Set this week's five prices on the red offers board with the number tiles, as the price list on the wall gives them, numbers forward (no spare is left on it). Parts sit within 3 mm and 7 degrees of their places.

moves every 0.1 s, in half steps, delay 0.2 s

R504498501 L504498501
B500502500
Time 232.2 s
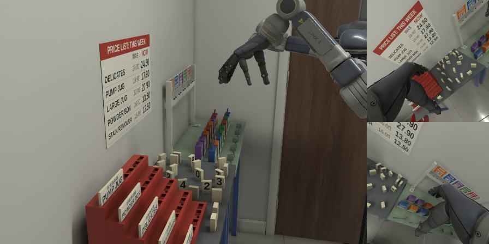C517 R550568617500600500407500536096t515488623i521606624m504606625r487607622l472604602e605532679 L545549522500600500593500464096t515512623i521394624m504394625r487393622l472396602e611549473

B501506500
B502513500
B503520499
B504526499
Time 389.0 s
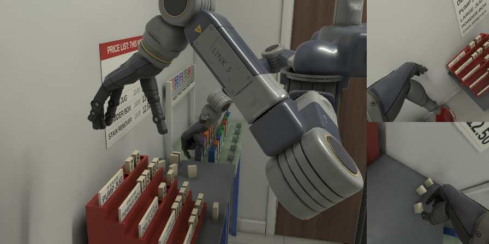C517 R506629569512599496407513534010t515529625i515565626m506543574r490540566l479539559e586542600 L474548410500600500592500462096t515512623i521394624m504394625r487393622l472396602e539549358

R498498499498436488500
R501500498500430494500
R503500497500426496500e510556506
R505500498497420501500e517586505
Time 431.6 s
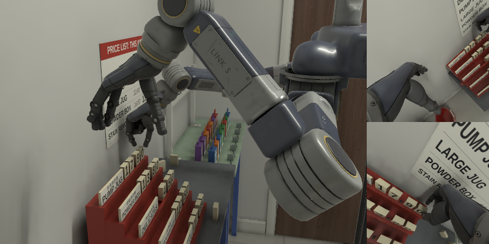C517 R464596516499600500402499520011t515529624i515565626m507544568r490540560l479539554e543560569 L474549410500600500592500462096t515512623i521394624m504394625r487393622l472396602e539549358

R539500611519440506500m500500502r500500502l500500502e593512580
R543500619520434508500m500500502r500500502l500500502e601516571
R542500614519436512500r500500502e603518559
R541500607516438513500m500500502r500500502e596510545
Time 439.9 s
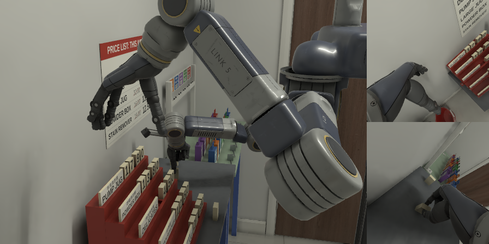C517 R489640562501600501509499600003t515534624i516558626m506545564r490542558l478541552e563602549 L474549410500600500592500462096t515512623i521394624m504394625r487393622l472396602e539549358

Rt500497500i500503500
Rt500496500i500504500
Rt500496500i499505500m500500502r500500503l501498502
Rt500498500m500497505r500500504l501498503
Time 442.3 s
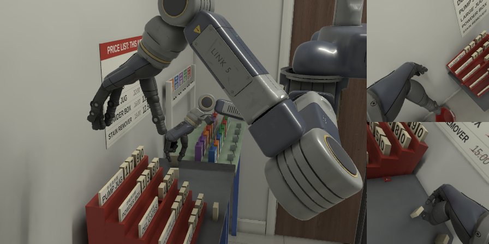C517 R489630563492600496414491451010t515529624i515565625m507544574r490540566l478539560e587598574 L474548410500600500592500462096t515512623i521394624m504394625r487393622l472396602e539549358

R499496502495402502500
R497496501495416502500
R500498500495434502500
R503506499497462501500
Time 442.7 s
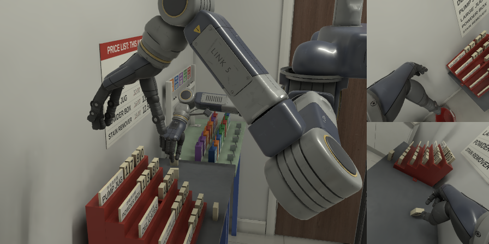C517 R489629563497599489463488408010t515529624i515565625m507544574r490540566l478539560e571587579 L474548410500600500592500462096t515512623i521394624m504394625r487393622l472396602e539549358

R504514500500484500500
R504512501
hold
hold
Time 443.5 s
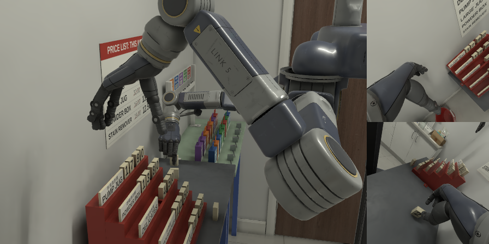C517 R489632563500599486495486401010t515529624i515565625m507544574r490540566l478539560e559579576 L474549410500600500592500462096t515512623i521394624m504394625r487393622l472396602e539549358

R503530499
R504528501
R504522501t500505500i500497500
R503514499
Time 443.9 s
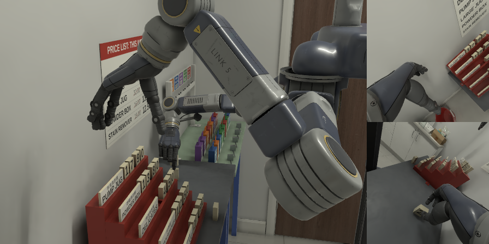C517 R489637562500599486495486401010t515529624i515565625m507544574r490540566l478539560e558580574 L474548410500600500592500462096t515512623i521394624m504394625r487393622l472396602e539549358

R503508499t500505500i500496500
R502504501t500505500i500496500
Rt500505500i500496500
R503496499t500502499i500499499
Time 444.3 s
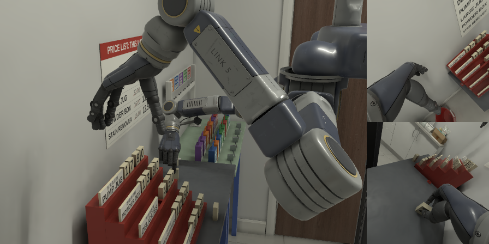C517 R489641562500599486495486401004t515534625i515561625m507544574r490540566l478539560e556580573 L474548410500600500592500462096t515512623i521394624m504394625r487393622l472396602e539549358

R503494497t501505498i501495498m500500498r500500499l501500498
R507484488500506500500t501507497i501493497m500500497r500500497e523508513
R509468471500514500500l501500497
R514452454501522498500i501494499m500500497r500500497
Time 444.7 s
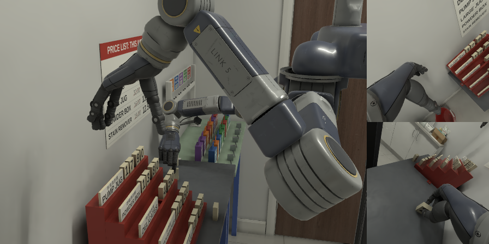C517 R489640562500599486494486401002t515535624i516561625m507544574r490540565l479539559e557580573 L474549410500600500592500462096t515512623i521394624m504394625r487393622l472396602e539549358

R518440440501528498500m500500497r500500497l500500498
R521436433501534498500m500500497l500500498
R521430420499544497500m500500497r500500497l500500498
R524424408497550497500
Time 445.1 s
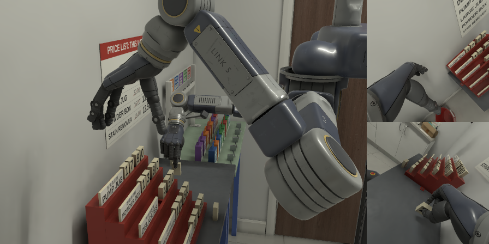C517 R492627549499599487472488405002t515535624i516560625m507544569r491540561l479539556e572589577 L474548410500600500592500462096t515512623i521394624m504394625r487393622l472396602e539549358

R523420399498556495500m500500497r499501498l500501498e534528490
R518418391498564495500e512522481
R510428385497570497500e486528460
R496452386495572496500m500501498r500501499l500501499e464522451
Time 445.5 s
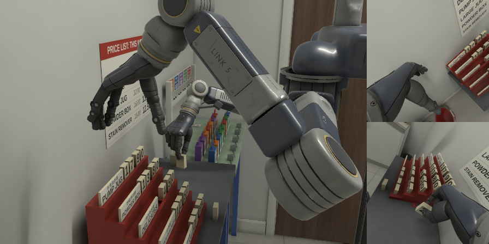C517 R496612531497599488440489421002t515535624i516560625m507544567r490540559l479540554e579595575 L474548410500600500592500462096t515512623i521394624m504394625r487393622l472396602e539549358

R482474389495574496500
R465488393495574496500
R455496398494572498500
R452500399496568500500
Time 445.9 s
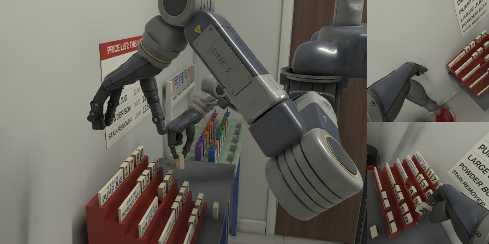C517 R493603505493599488407489464002t515535624i516560625m507545564r490541558l478541553e572599565 L474548410500600500592500462096t515512623i521394624m504394625r487393622l472396602e539549358

R456500407496560500500
R463500425496548500500
R475514449497534501500e462478446
R488538476500518500500
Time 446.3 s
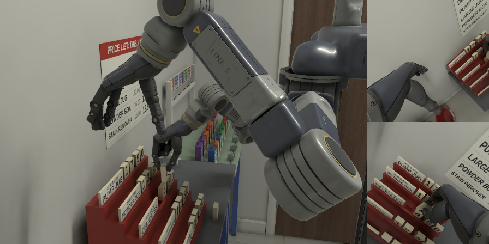C517 R483603484489599489401490511002t515535624i516560625m507545564r490541558l478541553e553595548 L474549410500600500592500461096t515512623i521394624m504394625r487393622l472396602e539549358

R498550495500506500500
R503544499
R502530501
hold
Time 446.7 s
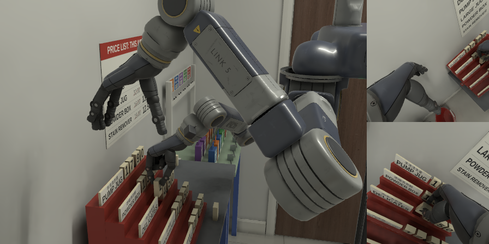C517 R480611478488599490403491523002t515535624i516560625m507545564r490541558l478541553e549594540 L474549410500600500592500462096t515512623i521394624m504394625r487393622l472396602e539548358

R502502501
hold
hold
hold
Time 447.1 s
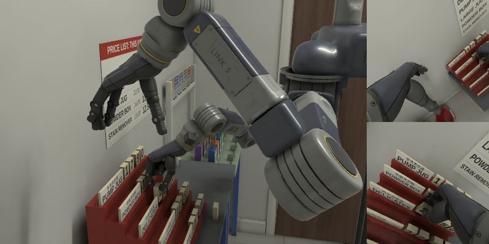C517 R480614478488599490403490523002t515535624i516560625m507545564r490541558l478541553e551595540 L474549410500600500592500462096t515512623i521394624m504394625r487393622l472396602e539549358

R504500501499502502500
R506506500501504509500
R507508499500502511500
R505508498500502506500
R504508501
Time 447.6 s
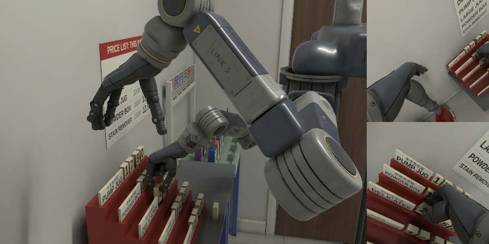C517 R480616478483598490404486524002t515535624i516560625m507545564r490541558l478541553e553597540 L474549410500600500592500462096t515512623i521394624m504394625r487393622l472396602e539549358

R503506503
R502502505503500499500
R503502499510500497500
R501504492517498496500
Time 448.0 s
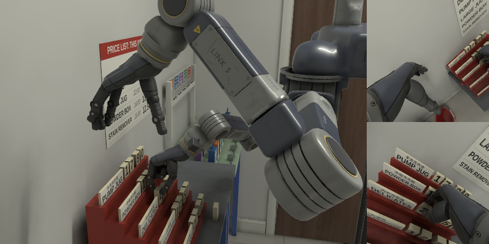C517 R480617478483598491404485525002t515535624i516560625m507545564r490541558l478541553e554598540 L474549410500600500592500462096t515512623i521394624m504394625r487393622l472396602e539548358

R501506492517500496500
R500506494509500499500t501505499i501493498r500501499
R503506499504500500500
R504504501
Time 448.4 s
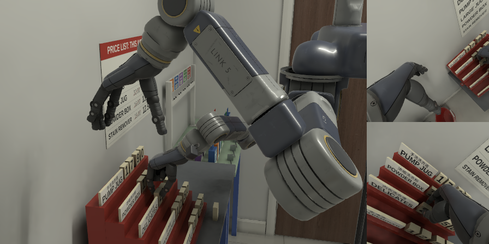C517 R480619477485599501404485523003t515535624i516560625m507545564r490542558l478541553e550595537 L474549410500600500592500462096t515512623i521394624m504394625r487393622l472396602e539548358

hold
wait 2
R502502501t500504499i500496499
Rt500501500i500499500
Rt500499500i500501500
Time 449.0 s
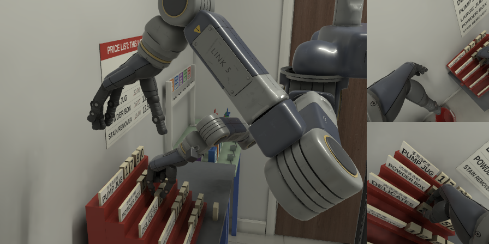C517 R480619477485599502404485523003t515535624i516560625m507545564r490542557l478541553e550595537 L474549410500600500592500461096t515512623i521394624m504394625r487393622l472396602e539548358

R502500501t500497500i500503500
R502498501t500496500i500504500
R502492501
R504482501t500497500m500499503r500499502l500500502
R508468501m500499505e487486501
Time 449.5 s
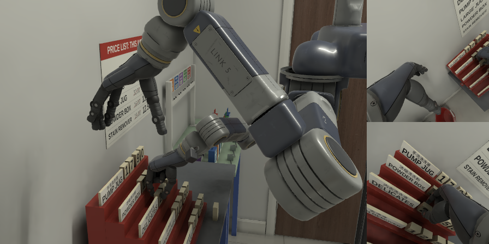C517 R480619477485599502404485523008t515532624i516564626m507545564r490542557l478541553e550595537 L474549410500600500592500462096t515512623i521394624m504394625r487393622l472396602e539549358

R523442496499500497500m499501504r500498506l501497504e477478497
R542422491498500495500t500499500m499501504r500499505l500499503e474474490
R571426483499500491500m499501503r500500503l500500503
R593442479499500487500i499500500r500500502l500500502
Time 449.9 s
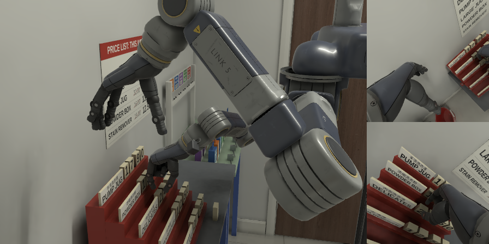C517 R483610476486599501404486523010t515530624i516565626m506545569r490540561l478540556e546591536 L474549410500600500592500462096t515512623i521394624m504394625r487393622l472396602e539549358

R585468482498500488500m500500502r500500502l501499503
R564488487499500491500l501499502
R553496487499500491500r500500502e492490493
R548496487499500493500m500500501e460442525
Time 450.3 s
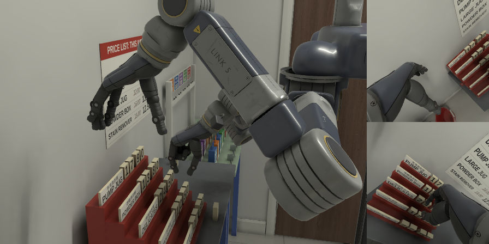C517 R499600473493600500403493523011t515529624i515565626m506545571r490540564l478539558e545590532 L474548410500600500592500462096t515512623i521394624m504394625r487393622l472396602e539549358

R543498494500500494500e453428535
R535502499500500494500m500499501e468444521
R522500498m500499501e484470509
R509498499e495488502
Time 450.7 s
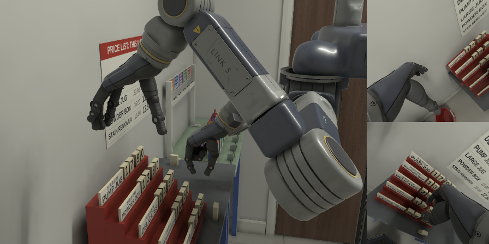C517 R510599470499600500403499523011t515529624i515565626m506545572r490540566l479539560e538579536 L474549410500600500592500462096t515512623i521394624m504394625r487393622l472396602e539549358

Rm500500501
Rm500500501
hold
hold
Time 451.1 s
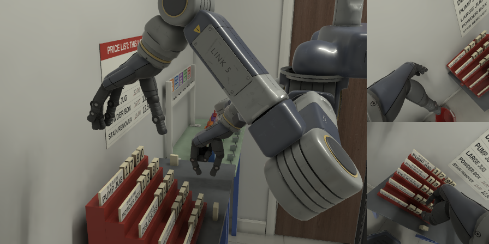C517 R512599470500600499403500523011t515529624i515565626m506544574r490540566l479539560e537578536 L474548410500600500592500462096t515512623i521394624m504394625r487393622l472396602e539548358

hold
hold
hold
hold
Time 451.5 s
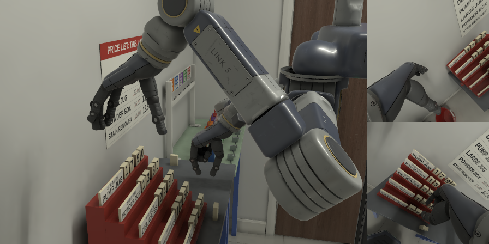C517 R512599470500600499403500523011t515529624i515565626m506544574r490540566l479539560e537578536 L474549410500600500592500462096t515512623i521394624m504394625r487393622l472396602e539548358

hold
hold
hold
hold
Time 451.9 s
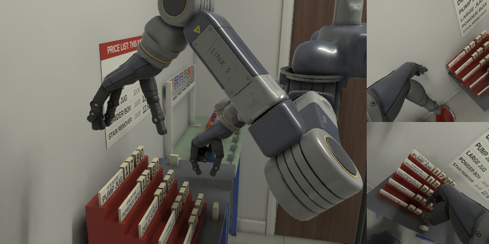C517 R512599470500600499403500523011t515529624i515565626m506544574r490540566l479539560e537578536 L474549410500600500592500462096t515512623i521394624m504394625r487393622l472396602e539548358

done
